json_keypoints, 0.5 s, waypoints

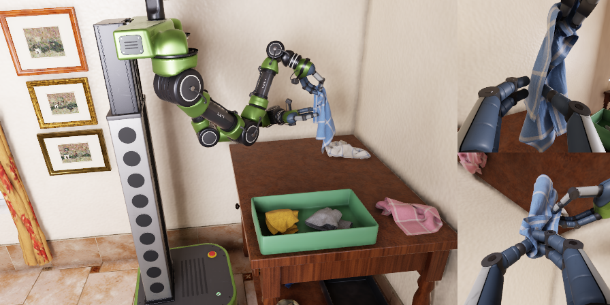R 646 25 1138, 58 2 -81, -52 78 -35, 0, tips 0 -5 141, 12 6 144, -12 5 143. L 663 73 1017, 79 -57 24, -58 -81 0, 14, tips 0 16 146, 12 -15 147, -12 -15 146. Base. Camera 90 -1291 1542, 12 89 -43, 99 -15 -5
{"right": {"points": [576.3, 22.6, 1235.7, 651.2, 17.6, 1141.5, 640.9, 33.2, 1134.5], "thumb": [0.0, -5.2, 141.3], "index": [11.5, 5.5, 143.7], "middle": [-11.5, 5.3, 143.4]}, "left": {"points": [568.4, 141.2, 988.2, 653.1, 59.6, 1017.3, 672.7, 86.9, 1017.4], "thumb": [0.0, 15.8, 145.6], "index": [11.5, -14.8, 146.5], "middle": [-11.5, -15.1, 146.5]}, "base": [0.0, 0.0, 0.000]}

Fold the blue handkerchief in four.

{"right": {"points": [576.3, 22.4, 1235.7, 651.2, 17.4, 1141.5, 640.8, 33.1, 1134.6], "thumb": [0.0, 15.6, 128.2], "index": [11.5, -11.7, 134.7], "middle": [-11.5, -11.5, 134.7]}, "left": {"points": [568.3, 142.2, 982.0, 652.9, 60.5, 1010.9, 672.7, 88.0, 1010.9], "thumb": [0.0, 16.1, 146.2], "index": [11.5, -14.7, 147.0], "middle": [-11.5, -15.3, 147.0]}}
